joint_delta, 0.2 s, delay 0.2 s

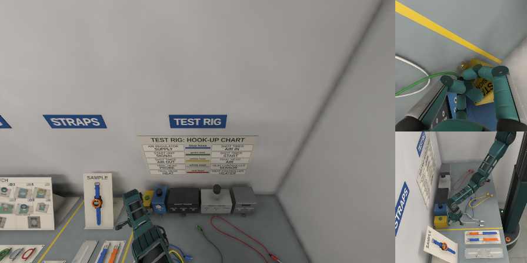R joints -39 38 45 10 -96 38, 491 309 832, 40 0 -92, 92 1 40, 20, tips 0 30 106, 10 6 133, -12 7 134. Torso joints 753. Base. Head 0 33. Camera 118 1 1668, 84 0 -55, 0 -100 0

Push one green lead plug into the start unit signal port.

R505510484500512497485t500500500i485491486m516491486
